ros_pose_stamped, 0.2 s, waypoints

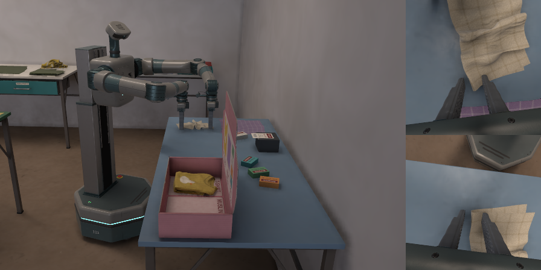R 508 -13 21, 0 0 -100, -29 96 0, 37. L 675 62 24, 0 0 -100, -30 95 0, 37. Base. Camera 1259 -2016 752, -27 90 -34, 95 30 3
right_pose: {position: {x: 0.5079, y: -0.0127, z: 0.0208}, orientation: {x: 0.148, y: -0.989, z: 0.002, w: 0.001}}
right_gripper: {position: 0.0366}
left_pose: {position: {x: 0.6747, y: 0.0616, z: 0.0242}, orientation: {x: 0.150, y: -0.989, z: 0.000, w: 0.001}}
left_gripper: {position: 0.0373}
base: {forward: 0.0000, left: 0.0000, turn_left: 0.000}

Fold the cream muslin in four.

right_pose: {position: {x: 0.5082, y: -0.0121, z: 0.0168}, orientation: {x: 0.147, y: -0.989, z: 0.002, w: 0.001}}
left_pose: {position: {x: 0.6743, y: 0.0614, z: 0.0198}, orientation: {x: 0.150, y: -0.989, z: 0.000, w: 0.001}}
